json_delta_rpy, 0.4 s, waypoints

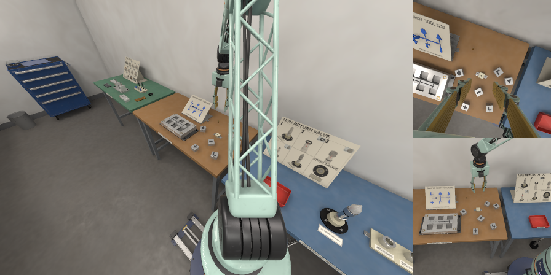R 558 -592 286, 0 0 -100, -98 -19 0, 68. Camera 35 148 819, 49 -54 -69, -74 -67 0

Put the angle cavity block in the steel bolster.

{"arm": {"position": {"x": -67.3, "y": 114.6, "z": -101.3}, "rotation": {"roll": -0.2, "pitch": 0.1, "yaw": 5.1}}}
